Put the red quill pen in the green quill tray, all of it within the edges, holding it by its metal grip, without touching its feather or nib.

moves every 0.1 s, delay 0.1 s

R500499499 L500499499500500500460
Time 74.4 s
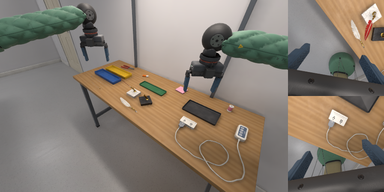C537 R560579364500600500600500493110e670542305 L433565423500600500600500494110e345529333

L504501501500500500460
L509506506500501500460
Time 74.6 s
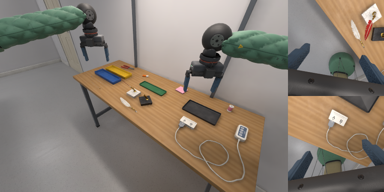C537 R560579364500600500600500494110e670542305 L433566423500600500600500494100e345529334

L519513513498503500460
L528521520496506500462
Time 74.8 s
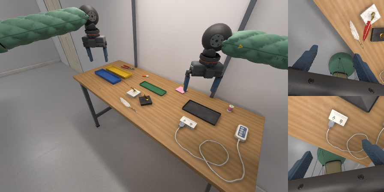C537 R560579364500600500600500494110e671542306 L437569426500600499600500492070e348530337

L535526525495509499500
R501499499 L536528527494511499500e544511536
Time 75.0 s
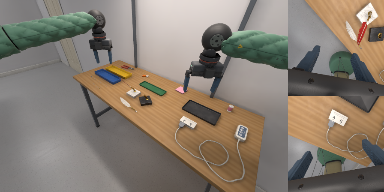C537 R560579364500600500600500494110e670542305 L444575431500600494599499485047e356533344

L536529526494512499500
L536529525494512499500
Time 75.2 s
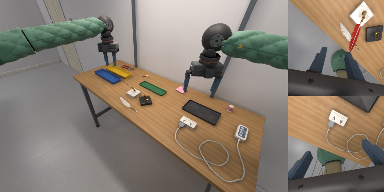C537 R560579364500600500600500494110e670542305 L452581437500599489597497477040e364534350

L537531525493513498500
R499498499 L536532524493513498500
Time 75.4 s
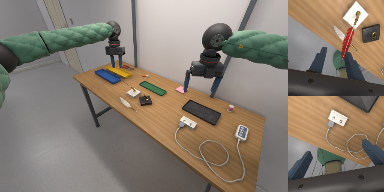C537 R560579364500600500600500493110e670542305 L460588443500599484594494468040e375538357

L534534522494512499500e556522529
L532536520494512499500e558520526
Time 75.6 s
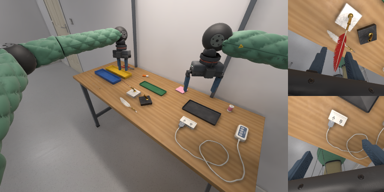C537 R560579364500600500600500494110e670541305 L467596448499598478591492460040e385542362

L529538516494511499500
L524538510495510499500
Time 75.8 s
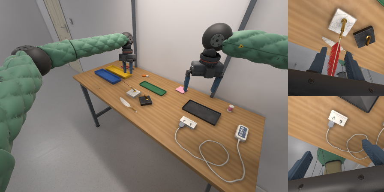C537 R560578364500600500600500493110e670541305 L474603451498596473587489453040e395546366

L515535503497507499500
L507529497498504499500
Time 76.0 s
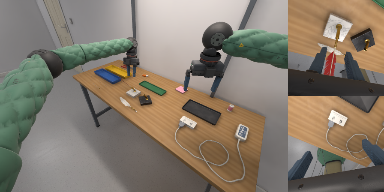C537 R560578364500600500600500493110e669541305 L478612452497596471584487448040e400551368

L501519494500502500500
R498498498 L498512493
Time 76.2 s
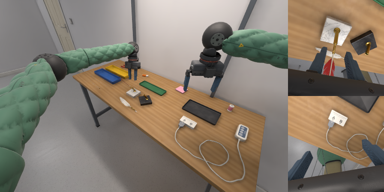C537 R560578363500600500600500493110e670541305 L479617451497595470583486446040e401553368

L498506495
L499501497e511503504
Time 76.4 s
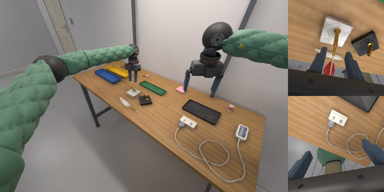C537 R560578363500600500600500494110e670541305 L478618450496595470583487446040e400554368

hold
R499499499
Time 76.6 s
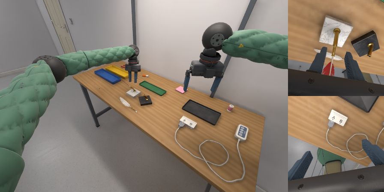C537 R560579364500600500600500493110e670541305 L478619450496595470583487446040e400554368

L499499499
L498500499
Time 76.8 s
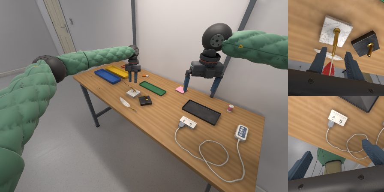C537 R560579364500600500600500494110e670541305 L478619450496595471583487446040e400554368

L498502497
L496506494
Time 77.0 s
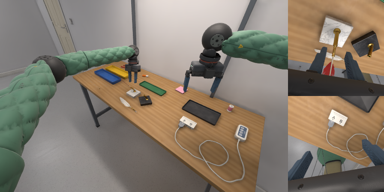C537 R560579364500600500600500494110e670541305 L478620450496595471583487446040e399554368

L495510492500500499500
L495512491
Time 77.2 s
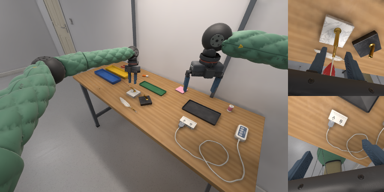C537 R560579364500600500600500494110e670541305 L477622449497596471583486446040e397556367

L495512490
L497510492
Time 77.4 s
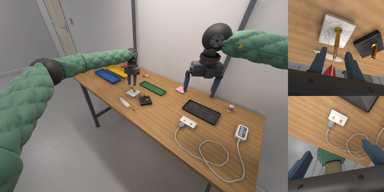C537 R560579364500600500600500494110e670541305 L476625447497596471583486446040e395557367

L498506494
L498503496
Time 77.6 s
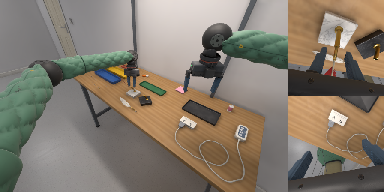C537 R560579364500600500600500494110e670541305 L476627446497595470583486446040e395558366

L498501497
L498500497
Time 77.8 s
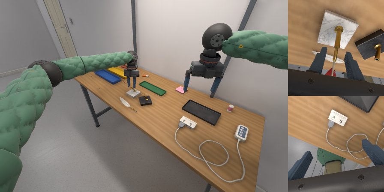C537 R560579364500600500600500494110e670541305 L476628445497595470583486446040e394559366

hold
L499499499
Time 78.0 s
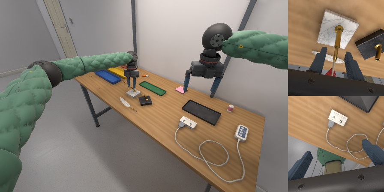C537 R560579364500600500600500494110e670541305 L476628445497595470583486447040e394559366

hold
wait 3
L498497498
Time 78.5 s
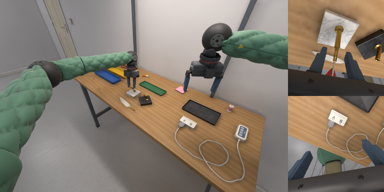C537 R560579364500600500600500494110e670541305 L476628445497595470583486446040e394559366

hold
hold
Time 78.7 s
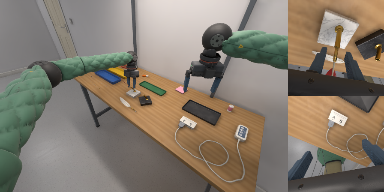C537 R560579364500600500600500494110e670541305 L476627445497595470583486447040e393559366

hold
L499499499500500500460
hold
